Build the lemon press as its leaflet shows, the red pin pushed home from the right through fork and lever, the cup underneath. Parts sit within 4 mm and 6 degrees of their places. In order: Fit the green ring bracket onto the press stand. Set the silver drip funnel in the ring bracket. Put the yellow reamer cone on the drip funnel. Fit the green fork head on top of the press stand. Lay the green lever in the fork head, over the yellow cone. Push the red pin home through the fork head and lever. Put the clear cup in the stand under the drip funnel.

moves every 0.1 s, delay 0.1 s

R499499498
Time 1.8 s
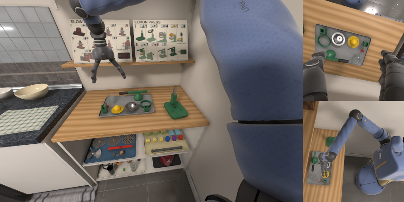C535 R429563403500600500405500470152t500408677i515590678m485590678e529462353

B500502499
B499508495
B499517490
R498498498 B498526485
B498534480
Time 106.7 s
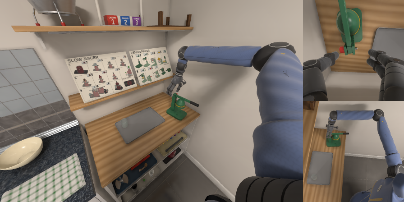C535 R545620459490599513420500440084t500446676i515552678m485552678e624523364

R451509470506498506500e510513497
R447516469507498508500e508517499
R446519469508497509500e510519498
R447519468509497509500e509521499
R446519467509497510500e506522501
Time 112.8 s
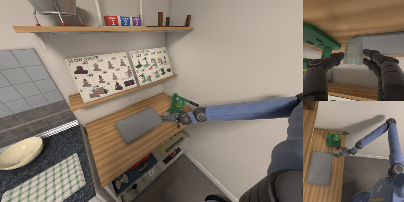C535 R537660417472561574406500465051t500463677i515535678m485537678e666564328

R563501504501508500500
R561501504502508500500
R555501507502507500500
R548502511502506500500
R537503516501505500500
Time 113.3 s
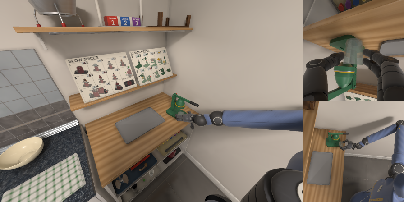C535 R567662421481559578403500477051t500463677i515535678m485537678e677563308

R525503520501504500500
R513502519
R505501515
R501500508
hold
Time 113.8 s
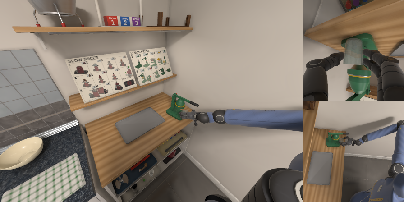C535 R575664430484559579402500480051t500463677i515535678m485537678e677563308

hold
hold
R497499506
R494501515e492500517
R489502523500501499500e487499527
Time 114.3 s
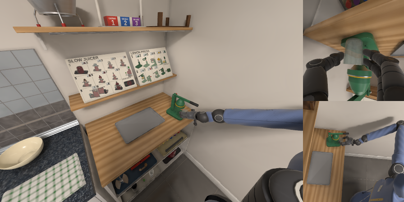C535 R574664433484559579402500480051t500463677i515535678m485537678e675563312

R485501526e485500530
R484501522e486500527
R485499516e488501521
R489497510
R491498506
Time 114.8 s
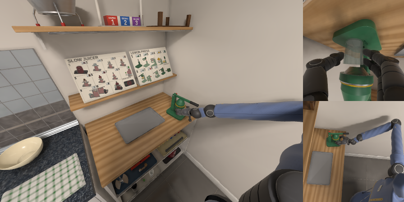C535 R567665443485559579402501481051t500463677i515535678m485537678e669563323

R492499505
R493500504
R496500502
hold
hold
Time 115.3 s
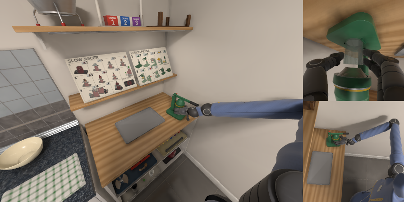C535 R565666446485559579402501481051t500463677i515535678m485537678e667563327

hold
Rt500506499i500495499m500495499
R499499499t500501500i500499500m500499500
Rt500498500i500502500m500502500
R499498499t500497500i500503500m500503500
R499497499t500497500i500504500m500504500
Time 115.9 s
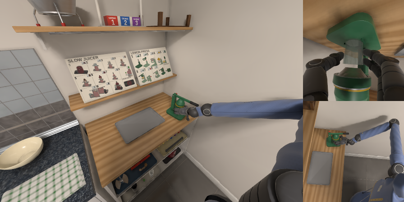C535 R565666446485559579402501481055t500460677i515537678m485539678e667563327

R499496499t500493500i500509500m500508500
R500497498t500485500i500516500m500515500
R500498496m500512500
R501496491
R502493485
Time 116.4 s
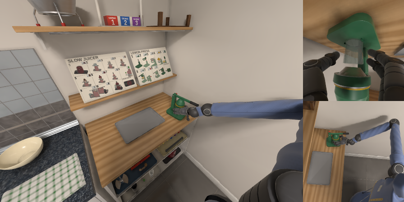C535 R565665444485559579402501481084t500446677i515552678m485553678e667563325

R504489477
R504487470
R506484465
R506483462
R505485465
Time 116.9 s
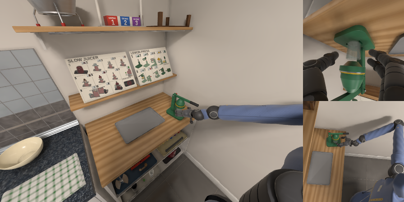C535 R568659429485559579402501481086t500445677i515553678m485553678e675562313

R504487470
R503490478
R502492484
R501495490
hold
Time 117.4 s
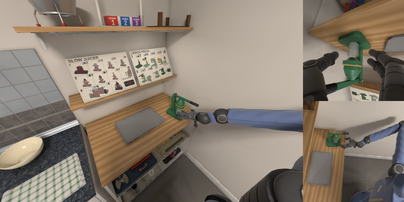C535 R570655419485559579402501481086t500445677i515553678m485553678e679561303

hold
hold
hold
hold
hold
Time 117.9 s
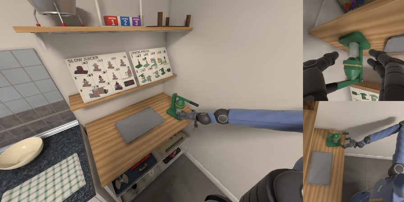C535 R570655419485559579402501481086t500445677i515553678m485553678e679561303

hold
hold
hold
hold
hold
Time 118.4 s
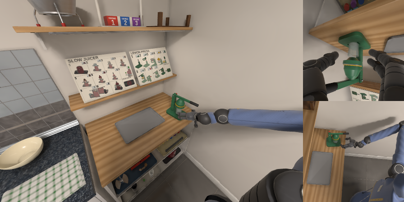C535 R570655419485559579402501481086t500445677i515553678m485553678e679561303

done
